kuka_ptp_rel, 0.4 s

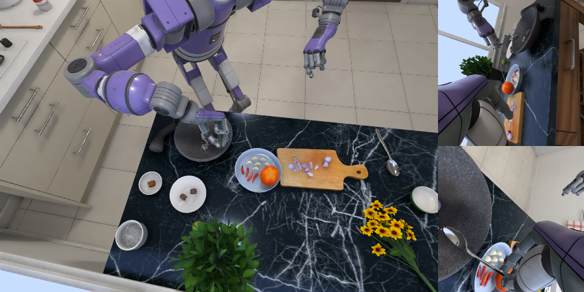R joints 92 88 -53 125 102 -53 -81, 476 -281 145, 68 -10 -72, -10 97 -24, 0, tips 15 39 124, 24 52 125, 6 51 126, -10 43 55. L joints 112 76 -72 134 91 -45 -40, 459 150 160, 55 -5 -83, -4 100 -9, 25, tips 15 -19 125, 15 -74 126, 6 -44 74, -10 -40 66. Torso joints 347. Camera 746 -420 773, -38 19 -91, 58 81 -7

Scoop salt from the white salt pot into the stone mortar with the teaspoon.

R: PTP_REL {A1 1.52, A2 5.75, A3 3.26, A4 -1.84, A5 -0.29, A6 -4.25, A7 -2.46}
